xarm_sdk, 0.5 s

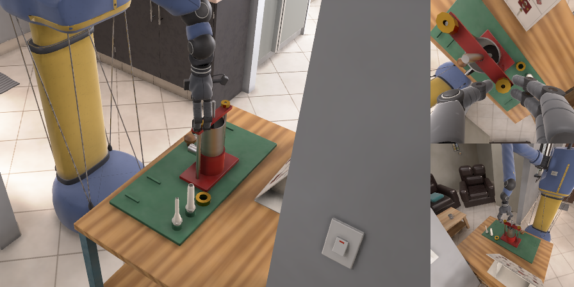R 856 -276 1140, 0 1 -100, 72 -69 -1, 36, tips 0 -30 176, 15 29 178, -15 28 177. Base. Camera 1561 -1261 2030, -42 65 -63, 82 58 5
arm.set_servo_cartesian([856.1, -276.2, 1140.4, -179.6, 0.0, 46.4])
arm.set_gripper_position(202)
arm.move_thumb(0.0, -30.1, 176.1)
arm.move_index(15.2, 28.9, 177.8)
arm.move_middle(-15.2, 28.4, 177.4)
base.move(0.0, 0.0, 0.0)

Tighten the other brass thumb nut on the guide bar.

arm.set_servo_cartesian([857.1, -275.6, 1140.4, -179.5, -0.1, 38.3])
arm.set_gripper_position(136)
arm.move_thumb(0.0, -23.3, 176.1)
arm.move_index(15.2, 22.4, 177.8)
arm.move_middle(-15.2, 21.9, 177.4)
